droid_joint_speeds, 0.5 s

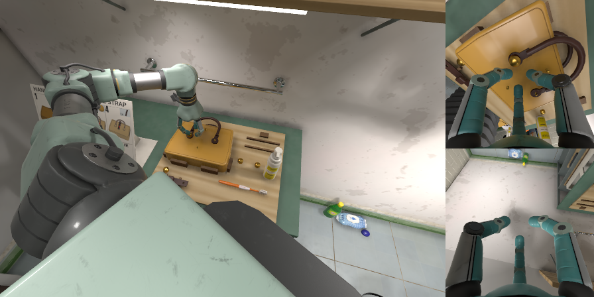R joints 75 65 -43 130 116 -115 6, 478 -298 425, 60 13 -79, -4 99 13, 38, tips 0 -27 147, 23 13 146, -23 13 146. L joints 36 76 -50 101 104 -95 -101, 389 489 118, 1 0 -100, 88 47 0, 27, tips 0 21 146, 19 -11 147, -16 -13 146. Torso joints 418. Base. Head 42 53. Camera 79 51 695, 44 40 -80, 67 -74 0

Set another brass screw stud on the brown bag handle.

[0.00, 0.00, 0.00, 0.00, 0.00, 0.00, 0.00, 0.73, 0.000, 0.000, 0.000, 0.000, 0.000, 0.000, 0.000, 0.000, 0.000, 0.25, -0.28, -0.22, 0.11, -0.04, -0.21, 2.33, 0.80, 0.000, 0.002, 0.001, 0.000, 0.000, 0.000, -0.002, 0.001, 0.000, 0.000, 0.000, 0.000, 0.000, 0.00, 0.00]
